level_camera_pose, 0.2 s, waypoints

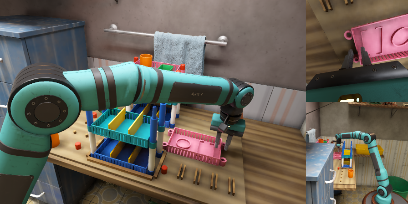R 286 503 593, 0 100 1, -94 0 34, 24. Camera 563, 2 48 88, 100 -5 0
R571626398500600501406500534024

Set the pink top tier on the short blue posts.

R571631398
